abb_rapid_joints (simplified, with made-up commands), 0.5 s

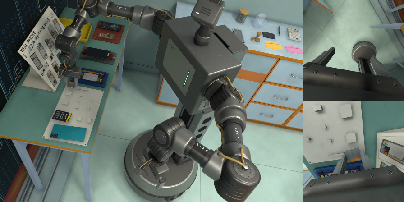R joints 90 46 -117 92 -63 -1 -102, 518 -383 846, 0 0 -100, 85 -52 0, 42. L joints 114 53 -106 131 -83 13 166, 408 336 1039, 0 0 -100, 0 -100 0, 110. Torso joints 763. Base. Camera 738 650 2011, -39 -50 -77, -88 46 15
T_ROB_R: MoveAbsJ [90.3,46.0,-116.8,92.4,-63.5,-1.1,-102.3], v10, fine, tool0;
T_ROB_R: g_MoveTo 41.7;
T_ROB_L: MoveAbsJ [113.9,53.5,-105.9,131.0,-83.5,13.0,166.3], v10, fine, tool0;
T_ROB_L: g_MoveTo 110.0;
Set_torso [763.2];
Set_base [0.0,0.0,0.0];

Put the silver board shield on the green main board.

T_ROB_R: MoveAbsJ [90.5,61.7,-118.3,101.1,-62.6,-5.0,-107.3], v300, fine, tool0;
T_ROB_R: g_MoveTo 36.6;
T_ROB_L: MoveAbsJ [113.9,53.5,-105.9,130.8,-83.5,13.0,166.2], v10, fine, tool0;
